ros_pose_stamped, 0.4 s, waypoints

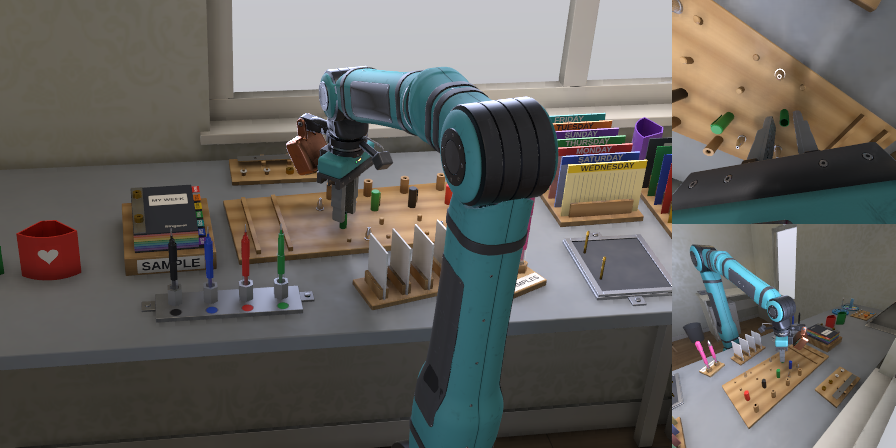R 472 222 47, 0 0 -100, -92 38 0, 26. Camera -1189 -23 1047, 84 13 -52, 17 -98 3
pose: {position: {x: 0.4716, y: 0.2223, z: 0.0467}, orientation: {x: 0.555, y: -0.832, z: 0.000, w: 0.000}}
gripper: {position: 0.0258}

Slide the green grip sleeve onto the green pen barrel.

pose: {position: {x: 0.4711, y: 0.2222, z: 0.0396}, orientation: {x: 0.555, y: -0.832, z: 0.000, w: 0.000}}
